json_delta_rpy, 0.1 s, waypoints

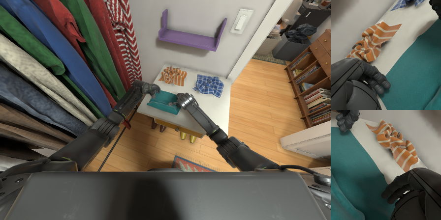R 576 -74 844, 10 0 -100, 100 -2 10, 42, tips 13 12 105, 17 67 105, 3 67 105, -11 67 102, -23 68 91. L 644 83 847, 8 -5 -100, -83 55 -10, 42, tips 13 -12 104, 17 -67 105, 3 -66 105, -10 -67 102, -23 -68 92. Base. Head 0 57. Camera 125 27 1457, 54 -1 -84, 0 -100 2

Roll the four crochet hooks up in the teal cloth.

{"right": {"position": {"x": 26.5, "y": -9.3, "z": 7.5}, "rotation": {"roll": 0.1, "pitch": 4.4, "yaw": 0.0}, "thumb": {"thumb_x": -0.1, "thumb_y": -0.1, "thumb_z": 0.0}, "index": {"index_x": 0.7, "index_y": 0.5, "index_z": 0.9}, "middle": {"middle_x": 0.6, "middle_y": -0.2, "middle_z": -0.5}, "ring": {"ring_x": 0.4, "ring_y": 0.5, "ring_z": 0.4}, "little": {"little_x": -0.2, "little_y": -0.1, "little_z": 0.3}}, "left": {"position": {"x": 26.8, "y": -9.9, "z": 5.6}, "rotation": {"roll": 2.3, "pitch": 3.4, "yaw": 0.1}, "grip": 0.52, "thumb": {"thumb_x": -0.6, "thumb_y": -0.6, "thumb_z": 0.1}, "index": {"index_x": 0.0, "index_y": -0.1, "index_z": 0.0}, "middle": {"middle_x": -0.2, "middle_y": -0.2, "middle_z": -0.1}, "ring": {"ring_x": 0.2, "ring_y": 0.3, "ring_z": 0.6}, "little": {"little_x": -0.4, "little_y": 0.7, "little_z": 0.6}}, "base": {"forward": 0.3, "left": -0.1, "turn_left": 0.0}, "head": {"pan": 0.2, "tilt": -0.6}}
